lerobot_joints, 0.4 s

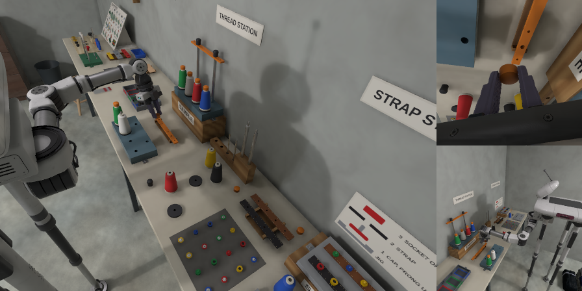R joints -91 91 85 86 71 88 -113, 659 356 156, 16 -31 -94, 89 46 0, 24. Torso joints 662. Base. Camera 345 -571 830, 45 60 -67, 84 -54 8
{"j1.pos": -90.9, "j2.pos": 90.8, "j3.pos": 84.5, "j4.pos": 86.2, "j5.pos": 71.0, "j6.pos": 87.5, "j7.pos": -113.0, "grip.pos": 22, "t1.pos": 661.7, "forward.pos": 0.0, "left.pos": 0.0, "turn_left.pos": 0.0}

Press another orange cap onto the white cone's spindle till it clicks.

{"j1.pos": -97.1, "j2.pos": 92.2, "j3.pos": 81.4, "j4.pos": 84.3, "j5.pos": 68.2, "j6.pos": 99.1, "j7.pos": -91.3, "grip.pos": 0, "t1.pos": 662.5, "forward.pos": -0.1, "left.pos": 0.0, "turn_left.pos": 0.0}
